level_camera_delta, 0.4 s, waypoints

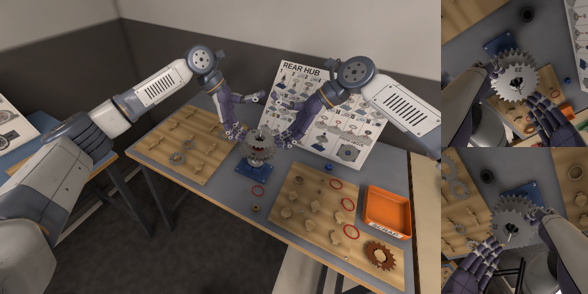R 145 360 463, -97 25 7, 25 97 5, 96, tips 15 -36 107, 21 129 107, 4 130 108, -12 131 104, -30 124 84. L 103 360 475, 91 24 -33, 20 -97 -14, 96, tips 15 36 107, 21 -130 107, 4 -131 108, -13 -131 105, -31 -125 84. Base. Head 13 45. Camera 596, 0 71 70, 100 0 0

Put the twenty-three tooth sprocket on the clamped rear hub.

R478507497503497483500t500500500i499498501m502492504r500500500l500501499 L488512495502499478500t500500500i499500499m502509505r500499500l500500500 B500500500
